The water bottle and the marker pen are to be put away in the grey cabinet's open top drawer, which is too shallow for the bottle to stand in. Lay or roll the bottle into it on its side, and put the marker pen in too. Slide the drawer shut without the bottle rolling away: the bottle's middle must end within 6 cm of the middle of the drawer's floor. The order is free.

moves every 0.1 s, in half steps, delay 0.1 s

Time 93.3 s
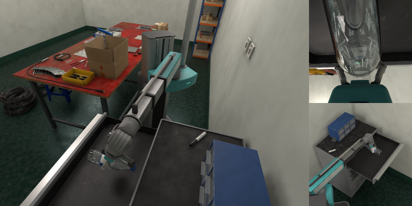C539 R456664349462592511472500404055e484617367

R502554500e500544502
R500552500e500544502
R500550500e500544502
R500552502e500544502
R500552502e500544502
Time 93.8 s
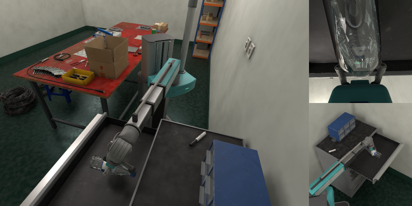C539 R456676349462592511472500404055e484630367

R500546500e502544500
R500532500e506536498
R502514500e504518500
Re502504500
hold
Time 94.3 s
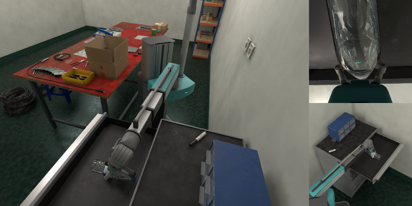C539 R456684349461591512472500404055e484640367

hold
hold
R500500500500500500515
hold
hold
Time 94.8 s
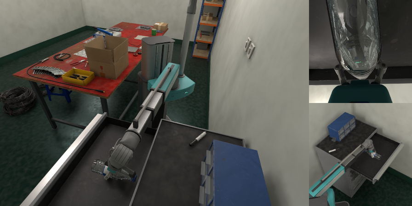C539 R456684349461591512472500404061e484639367

hold
hold
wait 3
R500498500
R500490500e500490502
R500476500e500478502
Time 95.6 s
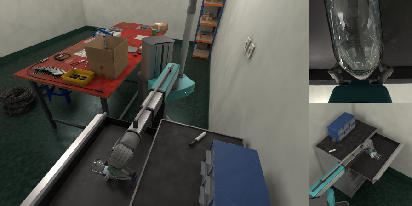C539 R456684349461591512472500404070e484639367

R500462500e500464502
R500452500e502458500
R500446500e504456500
R500444500e504456500
R500444500e504456500
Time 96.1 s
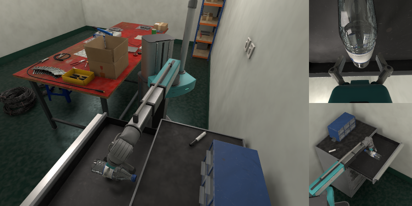C539 R456674349460591512472500404070e485630367

R500446500e502458502
R500444502e502456502
R498446502e500456502
R498444500e500458500
R500446498e500456500
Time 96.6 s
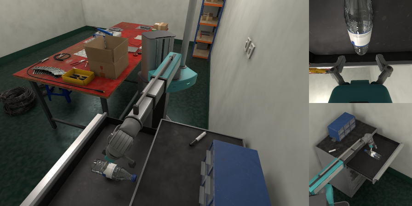C539 R456661349460591512471500404070e485617367

R502444500e502458500
R500446500e502458502
R500446500e500456502
R500448500e500456502
R500454500e498456502
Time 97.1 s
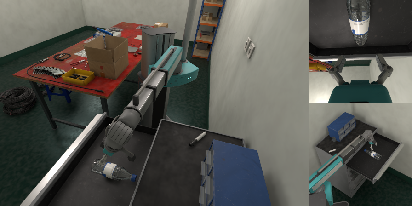C539 R456649349460591512472500404070e485605366

R500464500e496464502
R500482500e498480502
R500496500
hold
hold
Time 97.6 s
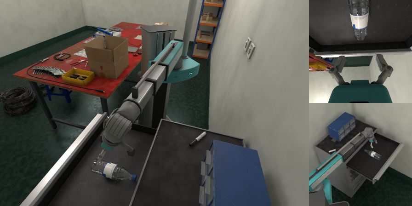C539 R456642349461591512472500404070e484597367

hold
R514500504500496498500
R530502510500492496500
R550502518500490494500
R564504521500486492500
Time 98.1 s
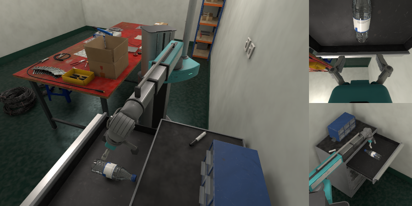C539 R461642350463592510475501403070e487597368

R580504527502482490500
R592506529502480488500
R594506531502478488500
R596506531502478488500
R596504531502478488500
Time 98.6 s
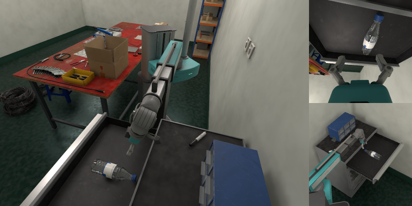C539 R484644358470595505494504400070e504597378

R596504531502478488500
R596504531502476488500
R596504531502476488500
R594504533502478488500
R596502533502476488500
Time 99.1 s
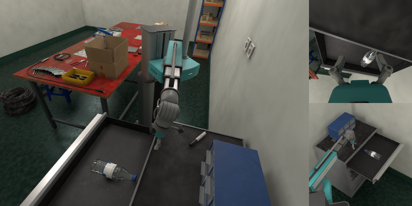C539 R511645366479598501516505401070e523597389

R594502533500476488500
R594502533502476490500
R594502533502474490500
R596502531502474490500
R596502533502474490500
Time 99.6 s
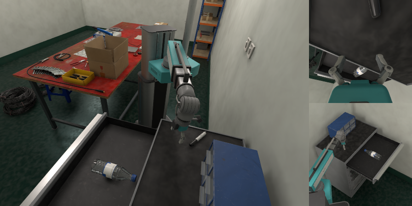C539 R537646375489599499539503408070e541597400

R594502533502474490500
R590502531502476490500
R584502527502478490500
R572500523502480492500
R558500520502484494500
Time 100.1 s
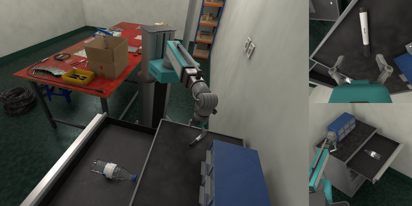C539 R562646384497600499559501420070e559597409

R540500516502488496500
R526500510502492496500
R514500504
hold
hold
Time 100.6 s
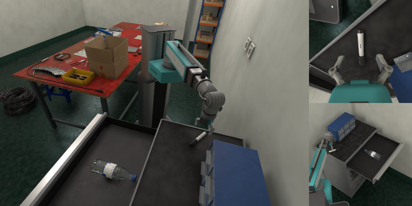C539 R571646387500600500566500425070e566597411

hold
R500504500
R500518500e500518502
R500534500e500534502
R500546500e500542502
R500548500e500544502
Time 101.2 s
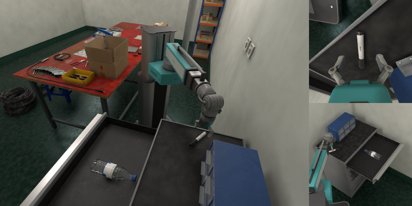C539 R570651387500600500566500425070e566601411

R500542500e500542502
R500528500e500528502
hold
hold
hold
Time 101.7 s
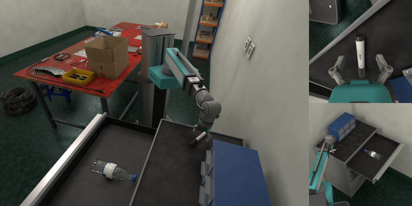C539 R571659387500600500566500425070e566610411

hold
R500498500500498500460
R500498500500498500460
R500500500500500500460
R500500500500500500460
R500500500500500500460
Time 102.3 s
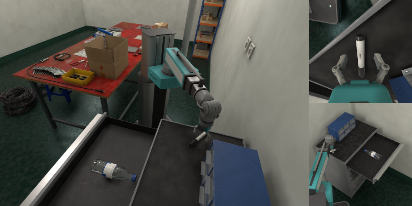C539 R571658387500600500566500425058e566610411

R500500500500500500462
hold
hold
hold
hold
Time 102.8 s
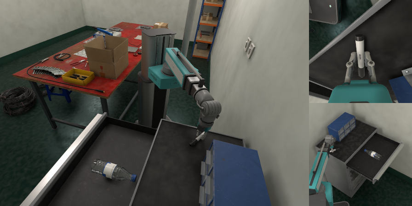C539 R571659387500600500566500425016e566610411

hold
R498500500500500500495
hold
R500500500
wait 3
R500496500
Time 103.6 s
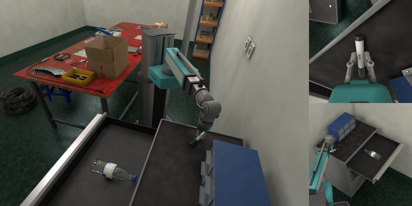C539 R570659387500600500566500425016e565610411

R500484500e500484502
R500468500e500468502
R500460500e500460502
R500464500e500466502
R500480500e500480502
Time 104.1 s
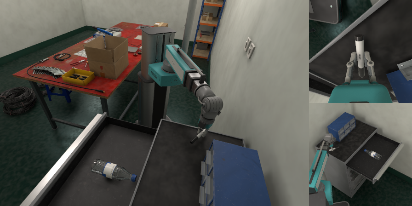C539 R570652387500600500566500425016e565604411

hold
hold
hold
hold
R486498496500504500500
R470498488500510500500
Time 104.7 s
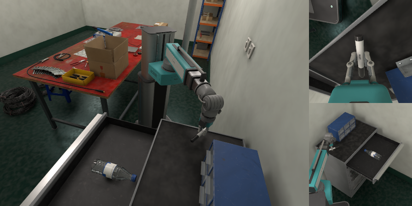C539 R570650387500600500566500425016e565601411

R448500480500514500500
R432500477498518500500
R416500475498522500500
R404500475500526502500
R398500479500528502500
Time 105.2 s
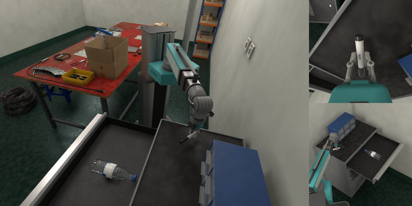C539 R555650381501600500555499416016e553601407

R398500483500526502500
R396498487500526500500
R396500491500526500500
R396500495500526502500
R398500495500526502500
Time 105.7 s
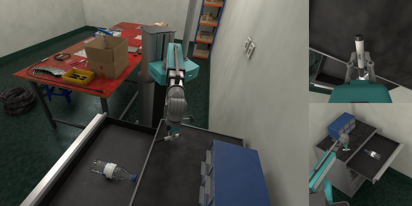C539 R527650377501600500532499405016e529601402

R398498495500526502500
R396498497500526502500
R396500499500526502500
R398500499500524500500
R402500499500522500500
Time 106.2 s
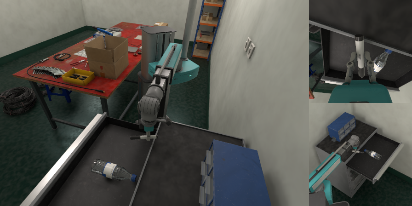C539 R498650376500600500507500400016e505601401

R406498499500522502500
R422498499500520502500
R438500499500516500500
R456500498502510500500
R470500498502506502500
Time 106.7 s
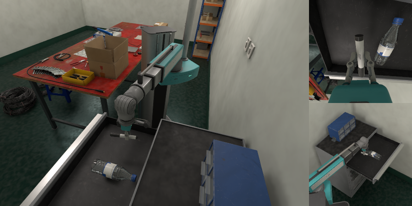C539 R475650376501600499488499401016e485601399

R486500500500504502500
hold
hold
hold
hold
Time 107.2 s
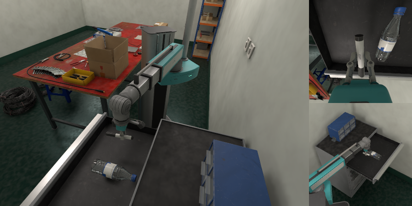C539 R471650376500600500485500401016e482601399

R500506500e498508500
R500520500e498520500
R500534500e498534500
R500544500e500540500
R500554500e500544500
R500558500e500544500
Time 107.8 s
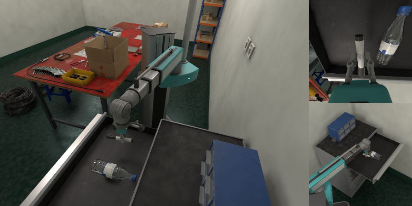C539 R471657376500600500485500401016e482608399

R500558500e500544500
R500556500e500544500
R500556500e500542500
R500556500e500544500
R500556500e500544500
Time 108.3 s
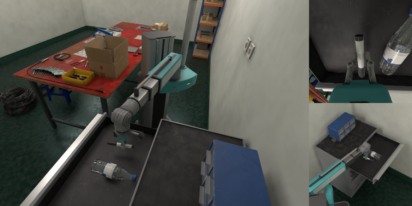C539 R471669376500600500485500401016e482620399

R500556500e500542500
R500556500e500544500
R500552500e500544500
R500542500e500542500
R500526500e500526500
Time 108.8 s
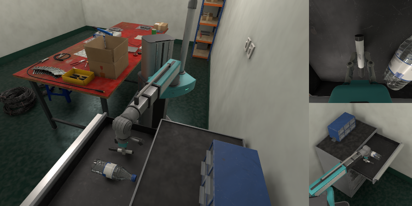C539 R471682376500600500485500401016e482633399

hold
hold
R500498500500500500520
hold
hold
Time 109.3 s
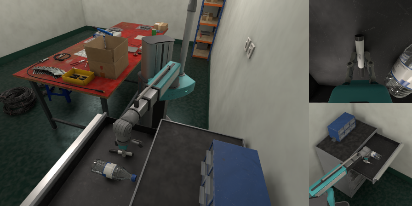C539 R471685376500600500485500401016e482636399

hold
hold
hold
hold
hold
R500496500
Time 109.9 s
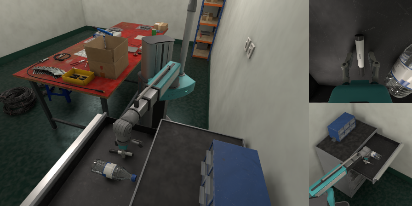C539 R471685376500600500485500401036e482636399

R500486500e500486500
R500470500e500470500
R500454500e500460500
R500444500e500456500
R500444500e500456500
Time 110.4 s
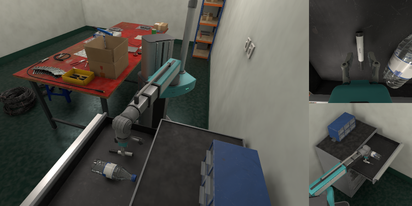C539 R471678376500600500485500401036e482631399

R500442500e500456500
R500442500e500456500
R500450500e500456500
R500464500e500466500
hold
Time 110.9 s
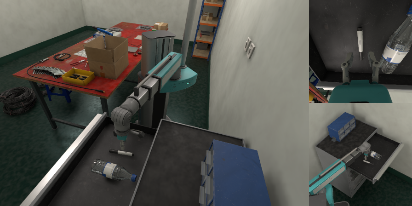C539 R471666376500600500485500401036e482618399

hold
hold
hold
hold
R486500498500500498534
R470500494500502496500
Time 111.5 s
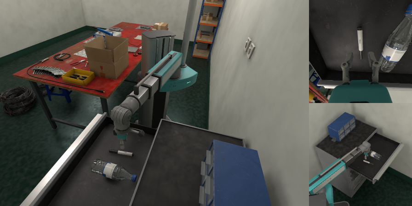C539 R470665376500600500485500401036e482616399

R448500492500504492500
R430500491500504488500
R412498489498502486500
R402498487498502484500
R398496485498504484500
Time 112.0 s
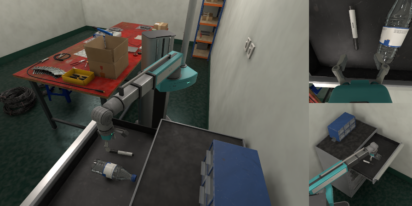C539 R452665374510599499482501402066e464616396

R400496485496504486500
R398496487496504488500
R398496487498504490500
R398496485498504494500
R398496487498506496500
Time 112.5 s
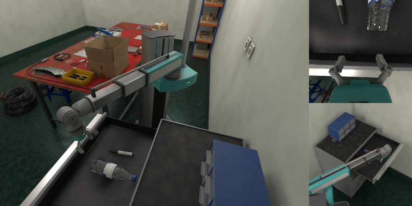C539 R424664370522597495479500402070e433616391

R402498489498508496500
R408500489500506498500
R420500489500504498500
R436500491500504498500
R454500494500504500500
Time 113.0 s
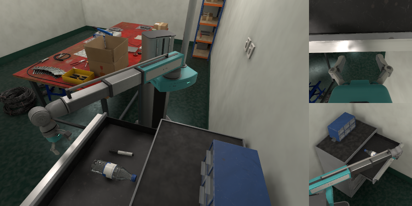C539 R399663367525597493474500404070e407616387

R470498496
R484500498
R494500500
hold
hold
R500504500
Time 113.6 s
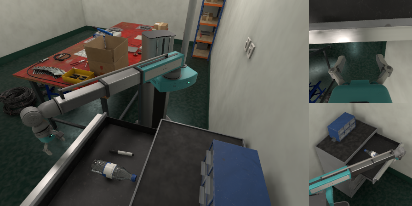C539 R393663366525597493472500404070e400616386

R500516500e500518502
R500534500e500532502
R500546500e500542502
R500548500e500546502
R500540500e500540502
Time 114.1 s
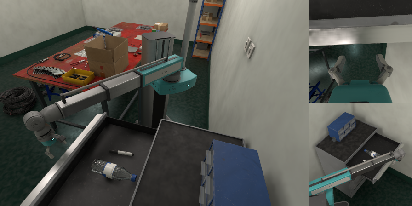C539 R393671366525597493472500404070e400623386

R500526500e500526502
hold
hold
hold
hold
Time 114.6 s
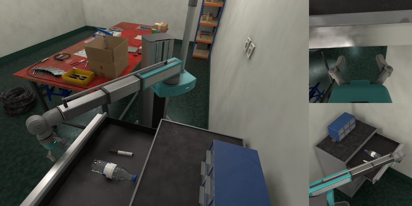C539 R393676366525597493472500404070e400628386

R508498498
R518498496
R528500492
R536500490
R546500486
R554498484
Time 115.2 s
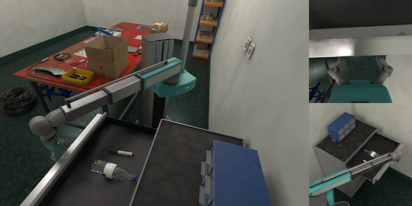C539 R399676364525597493472500404070e405628385

R566498481
R574500479
R582500477
R588500475
R588498473
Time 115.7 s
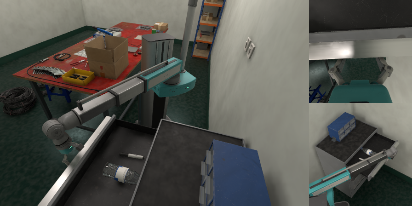C539 R416676359524597493472500404070e421628382

R588498473
R588500475
R588500475
R586498475
R586498475
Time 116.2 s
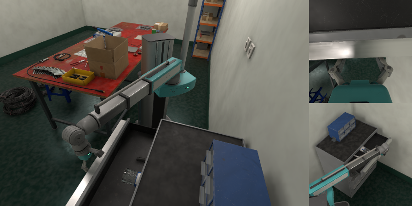C539 R439676353524597493472500404070e442628377

R586498475
R588500475
R586500475
R582500475
R574500477
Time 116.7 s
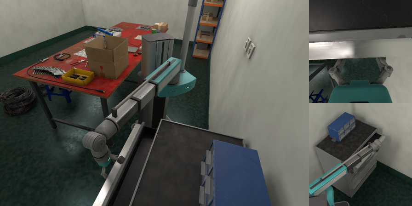C539 R462676346524597493472500404070e462628371

R568498479
R558498484
R550500486
R542500488
R536500490
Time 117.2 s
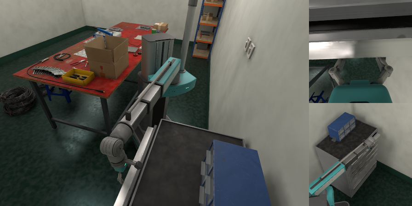C539 R479676341524597493472500404070e477628367

R528500492
R516498496
R508498498
hold
hold
